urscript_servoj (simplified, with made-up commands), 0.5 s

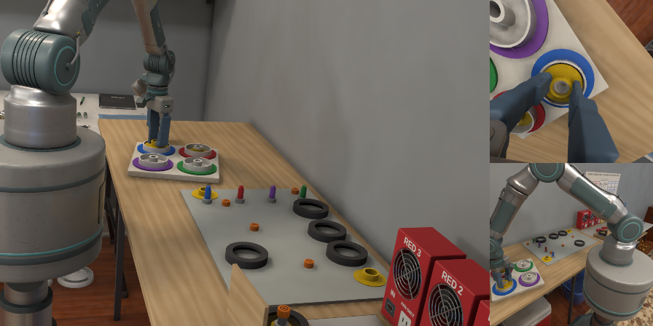R joints -55 51 96 1 32 30, 365 500 50, 0 1 -100, -39 92 0, 34. Torso joints 269. Base. Camera 40 -1373 676, 30 89 -33, 95 -28 11
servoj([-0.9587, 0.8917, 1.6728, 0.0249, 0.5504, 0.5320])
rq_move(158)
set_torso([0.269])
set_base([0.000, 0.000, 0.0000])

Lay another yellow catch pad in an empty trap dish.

servoj([-0.9611, 0.9009, 1.6649, 0.0221, 0.5500, 0.5377])
rq_move(115)
